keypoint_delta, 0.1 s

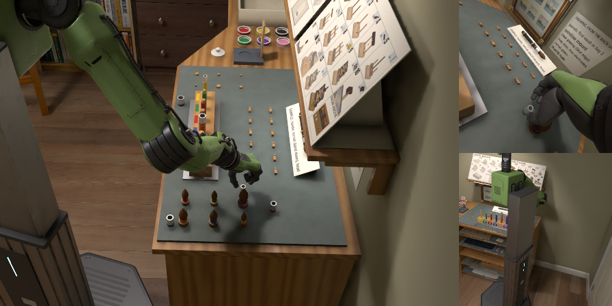R 81 1088 991, 0 100 0, 88 0 48, 29, tips 15 25 124, 23 69 125, 6 69 125, -10 41 66. Base. Camera 1972, 3 70 71, 100 -4 0

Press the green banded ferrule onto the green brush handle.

R500515500504500502497500498t500503500i500497500m500498500r500500500 B500500500
